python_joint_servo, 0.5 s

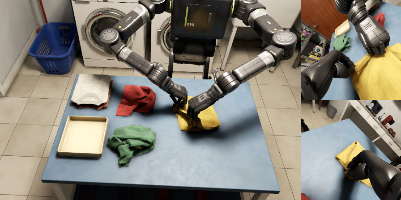R joints 72 39 -84 97 103 -60 -53, 417 -70 29, 0 0 -100, -21 98 0, 0, tips 11 42 122, 21 52 126, 3 55 125, -13 54 122, -28 55 110. L joints 94 25 -104 79 111 -44 -29, 537 11 89, 0 0 -100, -28 96 0, 0, tips 15 -42 125, 22 -54 126, 5 -52 125, -13 -47 122, -28 -49 109. Torso joints 286. Base. Camera 1363 -101 1034, -68 -7 -73, -12 99 2
right.servo_j([1.263, 0.680, -1.461, 1.691, 1.792, -1.053, -0.933])
right.gripper.move(0.000)
right.move_thumb(0.011, 0.042, 0.122)
right.move_index(0.021, 0.052, 0.126)
right.move_middle(0.003, 0.055, 0.125)
right.move_ring(-0.013, 0.054, 0.122)
right.move_little(-0.028, 0.055, 0.110)
left.servo_j([1.645, 0.430, -1.808, 1.380, 1.938, -0.759, -0.503])
left.gripper.move(0.000)
left.move_thumb(0.015, -0.042, 0.125)
left.move_index(0.022, -0.054, 0.126)
left.move_middle(0.005, -0.052, 0.125)
left.move_ring(-0.013, -0.047, 0.122)
left.move_little(-0.028, -0.049, 0.109)
torso.move(0.286)
base.move(0.000, 0.000, 0.000)

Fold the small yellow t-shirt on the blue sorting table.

right.gripper.move(0.035)
right.move_thumb(0.015, 0.022, 0.124)
right.move_index(0.021, 0.072, 0.125)
right.move_middle(0.004, 0.072, 0.125)
right.move_ring(-0.012, 0.072, 0.122)
right.move_little(-0.028, 0.074, 0.109)
left.servo_j([1.645, 0.430, -1.808, 1.379, 1.939, -0.761, -0.504])
left.move_thumb(0.022, -0.087, 0.095)
left.move_index(0.019, -0.027, 0.112)
left.move_middle(0.005, -0.038, 0.118)
